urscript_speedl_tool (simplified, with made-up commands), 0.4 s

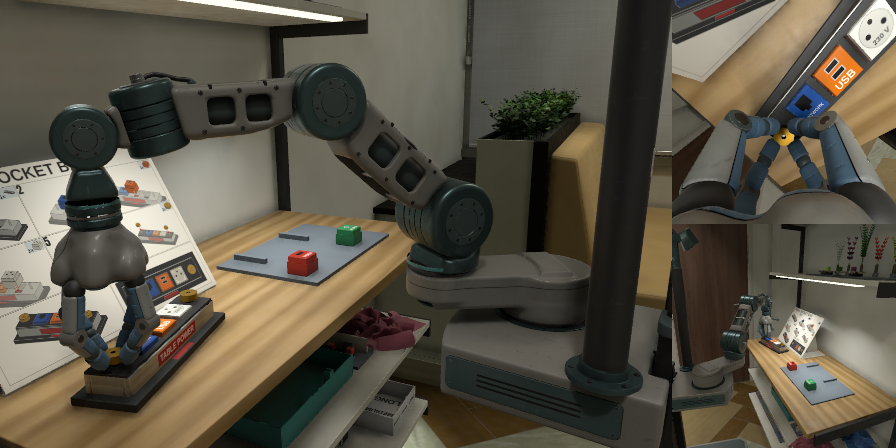R -283 325 631, 0 100 0, 95 0 -32, 22, tips 0 -21 156, 20 0 157, 0 21 156, -21 0 156. Base. Camera 392, -1 26 96, 100 2 0

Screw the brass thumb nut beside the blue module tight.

speedl(in_tool([0.000, 0.001, 0.001, 0.00, 0.01, 2.19]), a=5)
rq_move(247)
set_thumb([0.000, 0.023, -0.014])
set_index([-0.034, 0.000, -0.024])
set_middle([0.000, -0.036, -0.026])
set_ring([0.032, 0.000, -0.024])
set_base([0.000, 0.000, 0.000])
